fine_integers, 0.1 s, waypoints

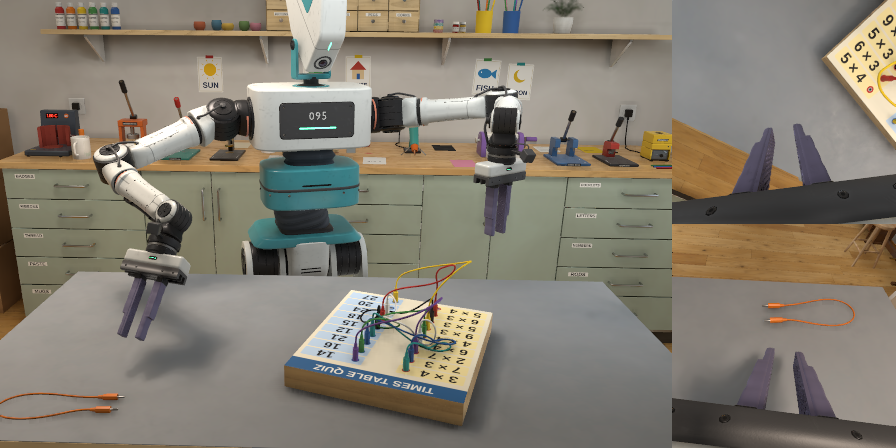R 572 -482 79, 58 -37 -73, -49 -87 5, 27. L 482 359 201, 0 0 -100, 34 -94 0, 28. Base. Camera 1744 -385 660, -92 25 -30, 26 97 1
57234,-48161,7885,26377,-6602,10231,2737,48151,35869,20076,30937,5353,10,2753,0,0,0

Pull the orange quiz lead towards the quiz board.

57806,-51321,7340,25632,-7398,10496,2737,48099,35782,20096,30905,5415,86,2753,24,-20,-9
